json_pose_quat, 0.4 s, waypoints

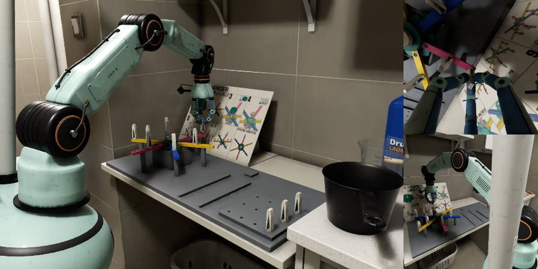R 594 183 155, -1 2 -100, 100 -5 -1, 9, tips 0 -12 145, 12 8 146, -10 7 146. Base. Camera -288 -783 479, 65 71 -28, 73 -68 -2
{"arm": {"position": [0.594, 0.183, 0.155], "rotation": [0.008, -0.724, -0.690, -0.002], "gripper": 0.009, "thumb": [0.000, -0.012, 0.145], "index": [0.012, 0.008, 0.146], "middle": [-0.010, 0.007, 0.146]}, "base": [0.000, 0.000, 0.000]}

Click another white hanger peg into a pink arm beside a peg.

{"arm": {"position": [0.595, 0.182, 0.147], "rotation": [0.003, -0.721, -0.693, 0.000], "gripper": 0.000, "thumb": [0.000, 0.002, 0.138], "index": [-0.009, -0.002, 0.134], "middle": [0.010, -0.002, 0.134]}, "base": [-0.001, 0.000, 0.000]}
